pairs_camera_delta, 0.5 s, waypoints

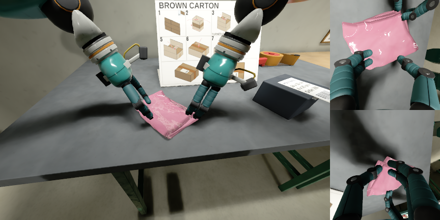R 81 -1 325, -32 75 57, -33 48 -81, 11, tips 0 -15 145, 12 13 146, -12 14 146. L -53 -8 323, 47 70 55, 29 46 -84, 56, tips 0 37 146, 12 -36 146, -12 -36 147. Base. Head -7 40. Camera 236, 0 -76 -65

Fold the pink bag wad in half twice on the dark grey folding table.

R: position x=-1 y=+8 z=+6 rotation rx=+0.2 ry=-0.8 rz=-1.3 grip=-1 thumb thumb_x=+0 thumb_y=+0 thumb_z=+1 index index_x=+0 index_y=+0 index_z=+1 middle middle_x=+0 middle_y=+0 middle_z=+0 | L: position x=+0 y=+0 z=+0 rotation rx=-0.1 ry=+0.1 rz=+0.0 grip=+1 thumb thumb_x=+0 thumb_y=+0 thumb_z=+0 index index_x=+0 index_y=+0 index_z=+0 middle middle_x=+0 middle_y=-2 middle_z=+0 | base forward=+0 left=+0 turn_left=+0.0 | head pan=+0.1 tilt=-0.1
